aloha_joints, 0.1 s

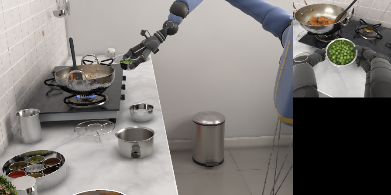R joints 124 30 -117 116 -37 -22 -129, 858 52 203, 69 43 -58, 52 -85 0, 72, tips 0 -51 177, 15 45 178, -15 42 178. Torso joints 528. Base. Camera 362 1850 658, 21 -92 -32, -98 -22 -4
[2.157, 0.528, -2.038, 2.029, -0.638, -0.390, -2.245, 0.48, 0.000, -0.051, 0.177, 0.015, 0.045, 0.178, -0.015, 0.042, 0.178, 0.528, 0.000, 0.000, 0.000]

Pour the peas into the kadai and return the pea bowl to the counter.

[2.183, 0.468, -2.008, 1.970, -0.672, -0.343, -2.203, 0.38, 0.000, -0.039, 0.175, 0.015, 0.034, 0.177, -0.015, 0.033, 0.177, 0.529, 0.000, 0.000, 0.000]
